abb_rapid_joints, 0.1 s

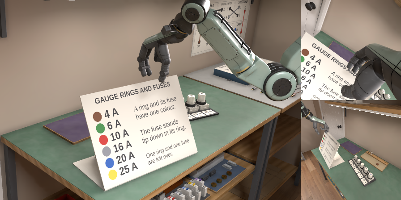R joints 18 29 104 -29 -106 36, 621 -269 329, 0 0 -100, 35 -94 0, 50, tips 19 21 148, 31 91 150, 8 91 150, -13 48 80. Torso joints 826. Base. Camera 1094 805 723, -37 -85 -38, -93 37 8
MoveAbsJ [18.4,29.1,103.8,-29.2,-105.7,36.3], vmax, fine, tool0;
g_MoveTo 50.4;
Set_thumb [18.9,21.3,148.4];
Set_index [30.7,90.9,149.5];
Set_middle [8.3,90.6,149.6];
Set_ring [-13.2,48.1,79.8];
Set_torso [826.2];
Set_base [0.0,0.0,0.0];

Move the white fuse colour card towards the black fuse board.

Stop;
